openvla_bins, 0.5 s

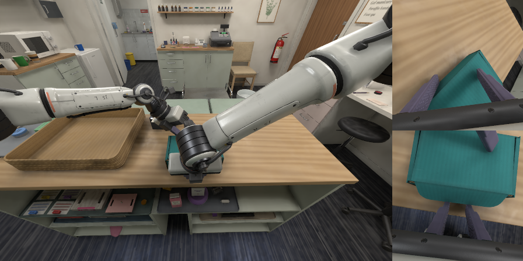R -4 156 459, -1 50 87, 100 -3 3, 39. L -9 32 553, 61 55 57, 72 -10 -69, 93. Base. Head 0 41. Camera 445, 0 -75 -66

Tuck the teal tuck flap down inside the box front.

128 113 122 154 128 128 77 128 124 124 128 128 128 185 128 128 128 128 128
